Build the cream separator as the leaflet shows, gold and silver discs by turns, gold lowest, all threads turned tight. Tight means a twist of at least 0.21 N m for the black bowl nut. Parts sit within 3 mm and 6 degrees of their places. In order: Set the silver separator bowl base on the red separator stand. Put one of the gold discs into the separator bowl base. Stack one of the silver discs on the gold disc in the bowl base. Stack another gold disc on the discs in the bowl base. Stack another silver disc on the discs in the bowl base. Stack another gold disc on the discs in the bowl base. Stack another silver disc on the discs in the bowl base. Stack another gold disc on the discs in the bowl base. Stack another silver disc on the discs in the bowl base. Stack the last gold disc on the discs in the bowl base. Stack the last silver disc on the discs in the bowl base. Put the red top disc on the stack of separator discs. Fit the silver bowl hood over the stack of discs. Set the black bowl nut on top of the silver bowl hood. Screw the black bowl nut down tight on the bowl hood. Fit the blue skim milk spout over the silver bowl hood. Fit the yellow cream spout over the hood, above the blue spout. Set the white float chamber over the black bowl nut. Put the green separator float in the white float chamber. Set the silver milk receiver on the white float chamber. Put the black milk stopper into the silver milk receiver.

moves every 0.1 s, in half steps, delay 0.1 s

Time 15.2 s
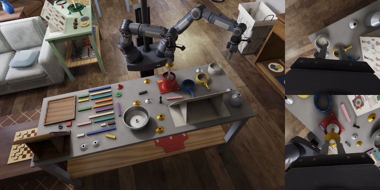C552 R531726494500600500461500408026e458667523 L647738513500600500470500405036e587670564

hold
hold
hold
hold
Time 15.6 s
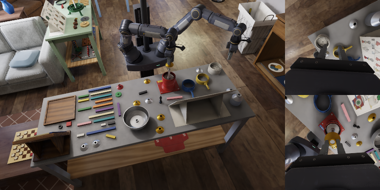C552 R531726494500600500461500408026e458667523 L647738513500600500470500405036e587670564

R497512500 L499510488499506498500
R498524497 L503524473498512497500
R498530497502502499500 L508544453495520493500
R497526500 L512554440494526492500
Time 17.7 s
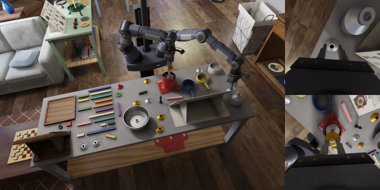C552 R531732493500600500460500408026e458668522 L655782472513598483420500440036e598702539

R497536500 L502526499
R496536501 L500528500
R497532502 L497520502
R497534502 L498508504
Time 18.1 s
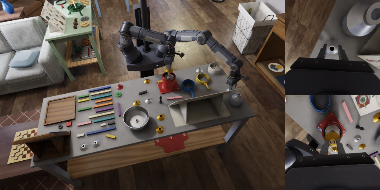C552 R531740493500600500460500408026e458669521 L656788472513598484420500440036e599706538

R497544502
R498560501
R498566501
R498564501
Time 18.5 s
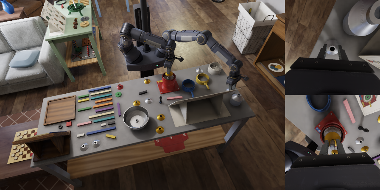C552 R531751493500600501460500408026e459670519 L656789472513598483420500440036e599706538

R497548502
R497534502
R497518502
R498506501
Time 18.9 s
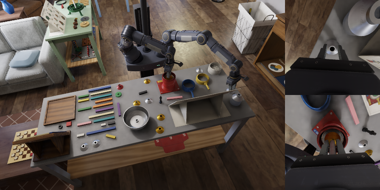C552 R531760493500600500460500408026e461673516 L656789472513598483420500440036e599706538

hold
hold
R498502501498500501510 L498498501498500501464
hold
L498498501500500500500
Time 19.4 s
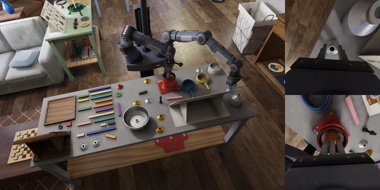C552 R531760493500600500460500408026e462673516 L656789472512598483420500440036e599706538

hold
hold
hold
R497488502 L497488502
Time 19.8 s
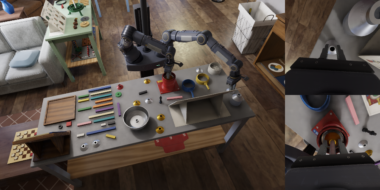C552 R531761493500600500460500408036e462673516 L656788472512598483420500440026e599706538

R497470502 L494468502
R498444501 L483442504499504498500
R498420501 L463424506500508500500
R493404500 L439418511500514500500
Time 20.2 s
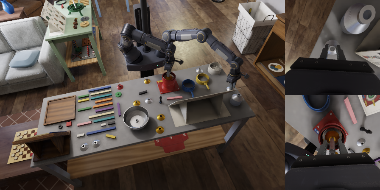C552 R531753493500600500460500408036e461672518 L654781472512598483419500442026e598702539

R484396494500504500500 L419424513500520500500
R463420482500512500500e470486509 L410436514500522500500
R439458465500520500500 L403442514501524502500
R418502452500526500500 L401444515501524502500
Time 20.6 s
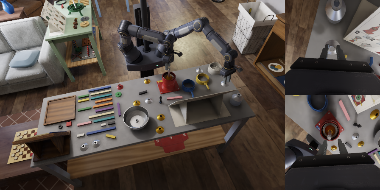C552 R526735490500600500455500411036e456667522 L637766475510598481411500454026e591684546

R418534452500528500500 L401446515500524500500
R419550454500528500500 L401446515500524500500
R420556456500526500500 L401446515500524500500
R421556457500524500500 L404448516501524502500
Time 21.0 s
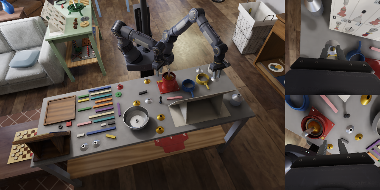C552 R509742480500600500438500421036e446666522 L617755478507598480405500470026e582671556

R420556456500526500500 L399446516501524502500
R423554456499526498500 L404448516500524500500
R422556454500526500500 L401446515500524500500
R422556454500526500500 L399446516500524500500
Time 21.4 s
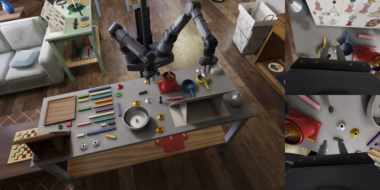C552 R493754470500600500425500434036e439667520 L596744481503598479401500488026e576663565

R423556456500526500500 L401448515500524500500
R423556456498524501500 L399454516501524502500
R422560454498526501500 L395458517501524502500
R427560458497524500500 L395466517500524500500
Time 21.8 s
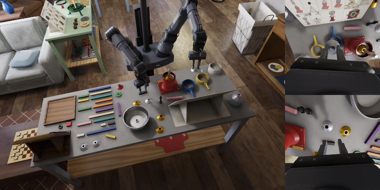C552 R476767461500600500414500449036e434671516 L575734484499598479400500505026e571658572

R435562463499522498500 L393474518500526500500
R451556471500516500500 L393482518500524500500
R471548483500510500500 L391490518501524502500
R488530496 L393496518501524502500
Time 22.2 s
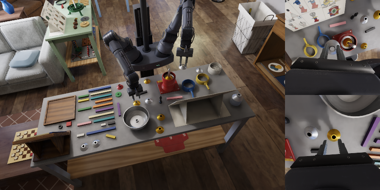C552 R464779453500600500408500462036e430677510 L552729488496598479403501523026e568656576

R497514502 L394502520500524500500
L414508516500518500500
L442514511500512500500
L469514507501508502500
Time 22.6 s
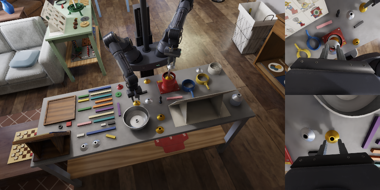C552 R463782453500600500407500463036e430679509 L533730491493598481407500537026e565656574

L488508504
hold
hold
hold
hold
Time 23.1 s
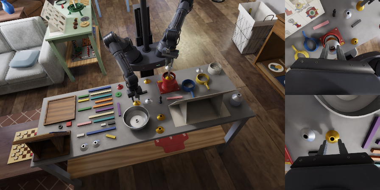C552 R463782453500600500407500463036e430679509 L530732492492598481408500540026e565656573

L501498502
R503498500 L504498502
hold
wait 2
R500512503 L500518503
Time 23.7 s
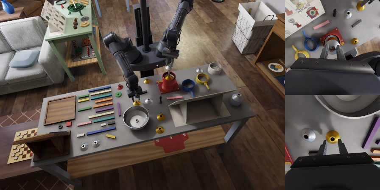C552 R464782453500600500407500463036e430679509 L530732492492598481408500540026e565656573

R500526503e498516487 L501534502499500498500
R500532503e499518484 L501538502
R500526503e501516487 L500530500
R498514501 L500530503
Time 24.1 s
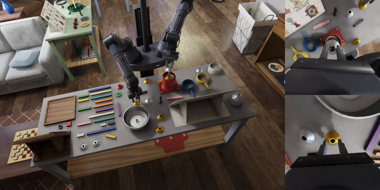C552 R464787453500600500407500463036e430681507 L531738491492598481408500539026e565656572

L500536503
L500550503
L501562502
L501562502
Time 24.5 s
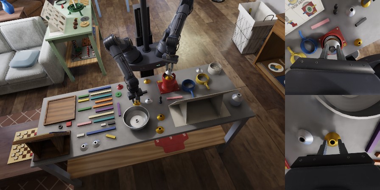C552 R464789453500600500407500463036e430682506 L530746492492598481408501540026e564657569

R500500503 L500554503
L500538503498500501500
L501526502
L501512502
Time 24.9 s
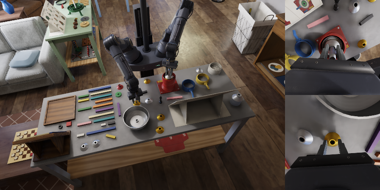C552 R464789453500600500407500463036e430682506 L530758492492598481408500540026e564659563

R501498502
hold
hold
R501498502498500501464 L500500503500500500510
hold
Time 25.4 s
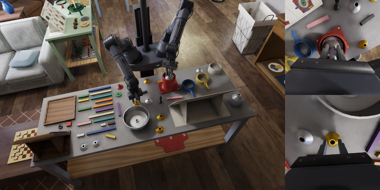C552 R464789453500600500407500463036e430682506 L531759491492598480408500539026e564659563

R498498501500500500500
R498498501
hold
hold
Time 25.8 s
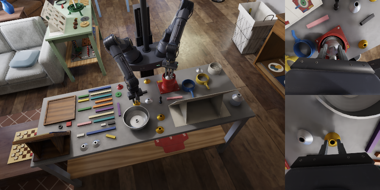C552 R464789453500600500407500463027e431682506 L531759492492598480408500539036e564659563

R501490502 L500488500
R502472503 L498468501
R510448508500498500500 L500440503
R520426515500494500500 L501412504
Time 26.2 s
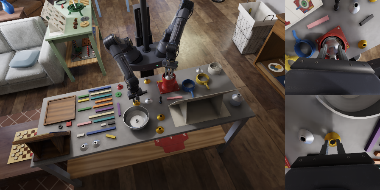C552 R464787453500600500407500463026e430681507 L531756491492598480408500539036e564659564

R536416524500492500500 L507398507502498499500
R550416533500488500500 L520394515503494500500
R560422537500486500500 L544424528503486500500
R565426540500484500500 L570470544506478501500
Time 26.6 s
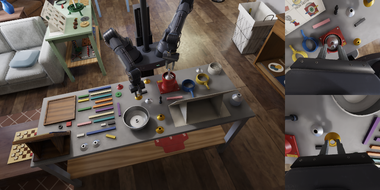C552 R471771458500600500409500458026e431673514 L532737493492598481407500538036e565656574

R569430542500484500500 L585516555507474500500
R569430542500484500500 L588542556507474500500
R567432544500484500500 L584554554507476500500
R566432542500484500500 L583556552509476499500
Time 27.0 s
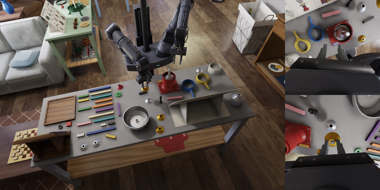C552 R485755466500600499415500447026e435668520 L549737503495599484402498521036e568655585

R566432542500484500500 L581556553507474500500
R567432544500484500500 L581556553507474500500
R570438544500484500500 L580556552506476498500
R572442545500482500500 L583556552506476498500
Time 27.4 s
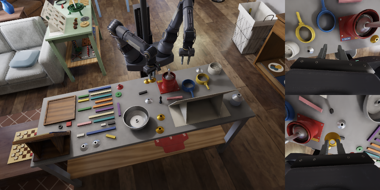C552 R499741475500600499422500438026e440665524 L566749513497599489400497503036e570656590

R578450548502482499500 L584558554507474500500
R583462552502482499500 L581556553507474500500
R581478550500484500500 L578556553507476500500
R580494552500484500500e553512492 L578558553506476498500
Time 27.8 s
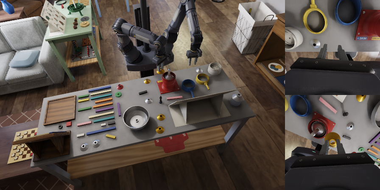C552 R516731484500600500431500428026e449664525 L584762524499600493401498484036e571656589

R566506542500488500500 L576560549506476498500
R544516528500492500500 L571562546506478498500
R521516517 L555560537506482498500
R506508508 L530550523504490499500
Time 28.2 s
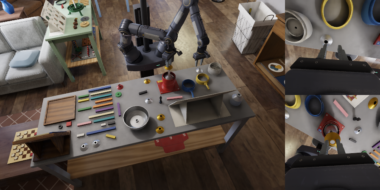C552 R530731492499600500437500422026e459667524 L601775534500600498405499468036e575658582

L511534509502496499500
L502514503
hold
hold
